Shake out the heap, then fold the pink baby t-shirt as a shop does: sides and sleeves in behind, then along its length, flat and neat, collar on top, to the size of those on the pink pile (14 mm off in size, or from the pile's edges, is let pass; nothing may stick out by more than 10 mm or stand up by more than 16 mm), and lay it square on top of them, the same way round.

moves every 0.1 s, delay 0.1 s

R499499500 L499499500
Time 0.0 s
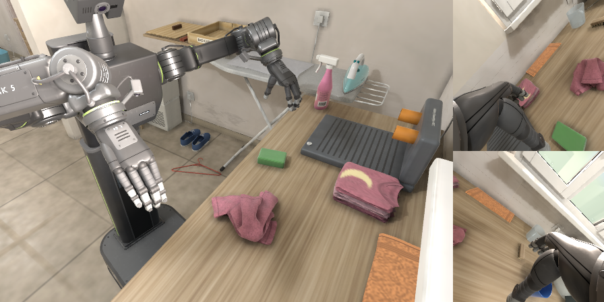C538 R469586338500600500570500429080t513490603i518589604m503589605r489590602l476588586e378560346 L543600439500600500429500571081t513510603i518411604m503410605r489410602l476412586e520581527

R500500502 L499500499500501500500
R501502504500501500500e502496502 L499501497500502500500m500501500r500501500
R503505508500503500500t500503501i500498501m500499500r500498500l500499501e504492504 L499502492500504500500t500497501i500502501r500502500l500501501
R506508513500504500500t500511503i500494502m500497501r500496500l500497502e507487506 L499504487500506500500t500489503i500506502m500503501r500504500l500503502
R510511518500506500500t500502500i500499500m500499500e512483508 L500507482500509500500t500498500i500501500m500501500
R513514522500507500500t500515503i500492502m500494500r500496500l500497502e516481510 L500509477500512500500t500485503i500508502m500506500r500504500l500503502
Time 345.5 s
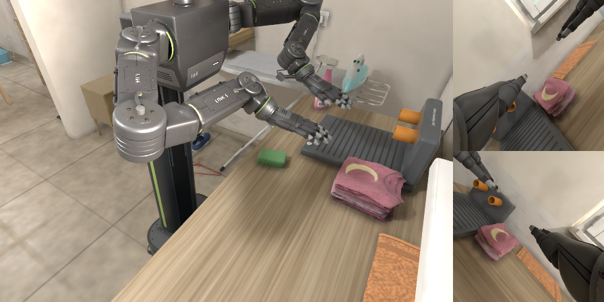C538 R550611402530595489589468466025t546587563i522620581m504629586r486622582l467603572e463573360 L579611446523595478433532567024t547413562i523379581m504373589r485378582l467397571e579554540

hold
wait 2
Rt509494503i499496505m500498502r500500501
Rt519473517i498487513m500489509r500495505l501499501
Rt512447532i496477519m500479515r502488511l503496505
Rt483428538i496478516m500469516r503480515l507490511
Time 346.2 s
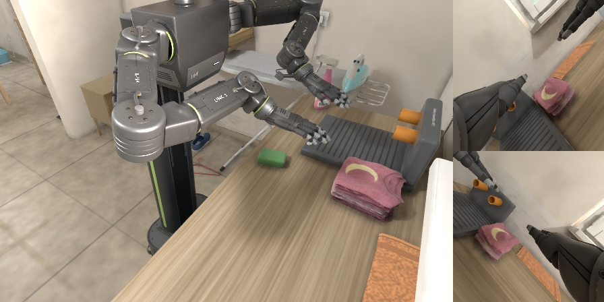C538 R550611402530595489589468466028t556580567i522616587m504625589r486621583l467603572e463573360 L578611447522595478433531567024t547413562i523379581m504373589r485378582l467397571e579554540

Rt451427525i497481511m500472510r503479514l508488511
Ri499489505r502481509l506492507
Rt472474499r501487505
Rl501497502
Rt496496499 Li500499498m500499499
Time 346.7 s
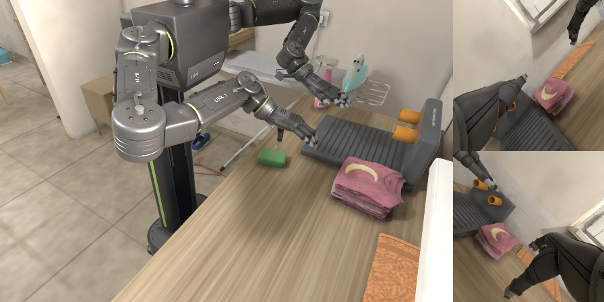C538 R550611402529595489589468466080t517493604i518588605m504590605r489592601l475591584e463573360 L579611447522595478433531567024t547413562i523379581m504373589r485378582l467397571e579554540

Lt509507504i499503503m500501500
Rl501499501 Lt519528517i497513512m500509507r501505505l500501501
Lt512553532i496523518m500522513r502513512l502502503
Lt483572537i497523515m500530512r503519514l506508509
Lt451573525i498517509m500524507r503519512l509514513
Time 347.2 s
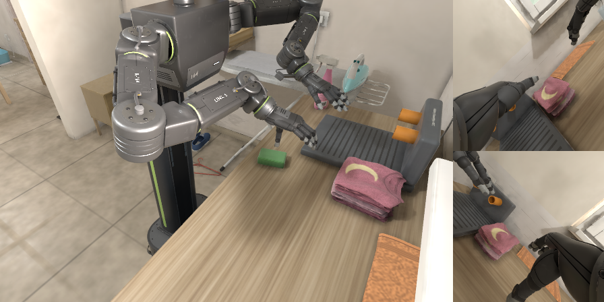C538 R550611402529595489589468466080t513489603i518587605m504590605r489590602l476588586e463573360 L579611447522595478433531567035t564437578i520394595m504384598r486384587l467398572e579554540

Lt454549510r502519509l507510509
Lt471526499m500506501
Ll501503502
Lt496503499
hold
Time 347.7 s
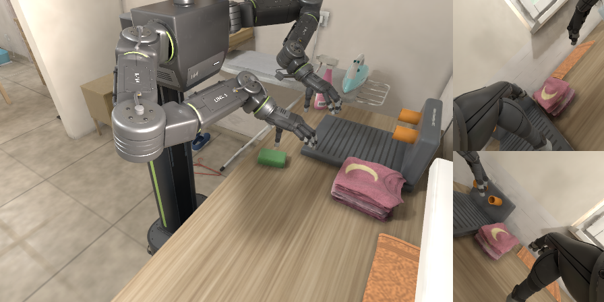C538 R550611402529595489589468466080t513489603i518587605m504590605r489590602l476588586e463573360 L579611447522595478433531567081t515510604i518412605m504410606r489409602l475410584e579554540

Ll501501501
hold
hold
hold
hold
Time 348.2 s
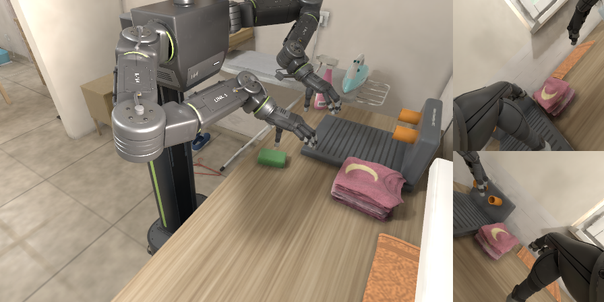C538 R550611402529595489589468466080t513489603i518587605m504590605r489590602l476588586e463573360 L579611447522595478433531567081t513510603i518412605m504410606r489409602l476412586e579554540

hold
hold
hold
hold
hold
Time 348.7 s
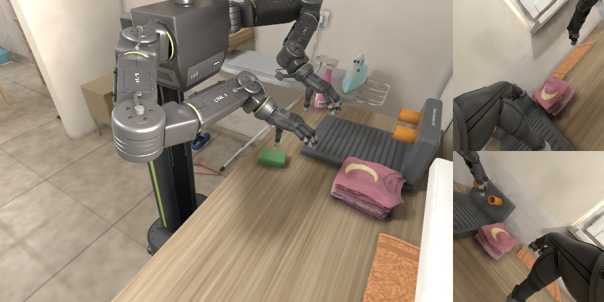C538 R550611402529595489589468466080t513489603i518587605m504590605r489590602l476588586e463573360 L579611447522595478433531567081t513510603i518412605m504410606r489409602l476412586e579554540

done
